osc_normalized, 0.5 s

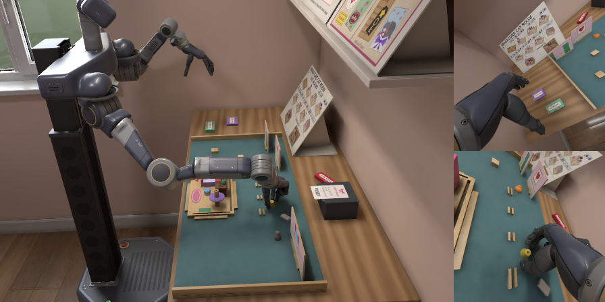R 627 -275 828, 0 0 -100, 51 86 0, 36, tips 15 21 124, 23 72 125, 6 72 125, -10 40 66, -21 39 60. L 367 367 1091, 0 0 -100, -100 0 0, 96, tips 15 12 123, 21 -106 124, 4 -106 125, -13 -107 122, -28 -104 102. Base. Camera 479 -1437 1697, 0 87 -49, 100 -2 -4

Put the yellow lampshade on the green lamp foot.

[0.000, 0.000, -0.006, 0.000, 0.000, 0.000, 0.44, 0.000, 0.028, -0.001, 0.000, -0.022, -0.001, 0.000, -0.032, 0.000, 0.000, 0.000, 0.000, 0.000, 0.000, 0.000, 0.000, 0.000, 0.000, 0.000, 0.000, 0.000, -1.00, 0.000, 0.000, 0.000, 0.000, 0.000, 0.000, 0.000, 0.000, 0.000, 0.000, 0.000, 0.000, 0.000, 0.000, 0.000, 0.000, 0.000, 0.000]
